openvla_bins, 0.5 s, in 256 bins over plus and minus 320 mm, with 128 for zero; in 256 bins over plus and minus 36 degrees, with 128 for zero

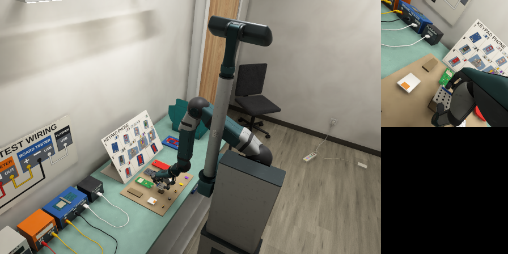R -171 340 1469, -14 85 51, -87 -35 34, 26, tips 17 19 107, 16 74 108, 6 45 63. Base. Camera 1150, 9 -83 -55

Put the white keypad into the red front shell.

120 95 109 140 113 160 29 128 128 128 128 128 128 128 128 128 128 128 128
